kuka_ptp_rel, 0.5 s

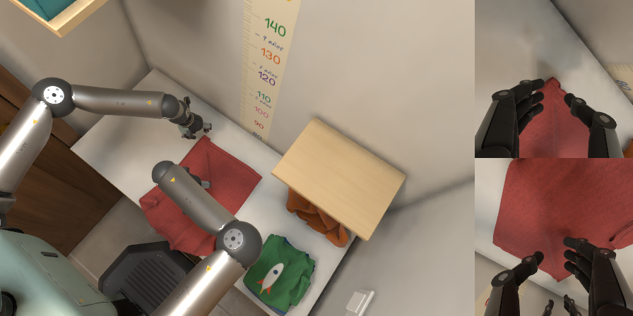R joints 96 10 -110 102 -72 -14 50, 517 -3 108, 28 -1 -96, -63 75 -19, 32, tips 0 -26 145, 23 24 147, 0 24 146, -23 24 147. L joints 100 17 -127 73 -50 7 -79, 694 143 96, 26 -3 -97, 63 -75 19, 32, tips 0 26 145, 23 -24 147, 0 -24 147, -23 -24 147. Torso joints 742. Base. Camera 372 -292 1176, 28 21 -94, 62 -78 1

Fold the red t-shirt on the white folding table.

R: PTP_REL {A1 -0.01, A2 -7.68, A3 -0.24, A4 0.14, A5 0.64, A6 6.65, A7 25.40}
R: GRIP(32.0)
L: PTP_REL {A1 -2.47, A2 -3.56, A3 0.76, A4 -7.71, A5 -5.40, A6 7.32, A7 -21.50}
SET_torso({t1 2.3})
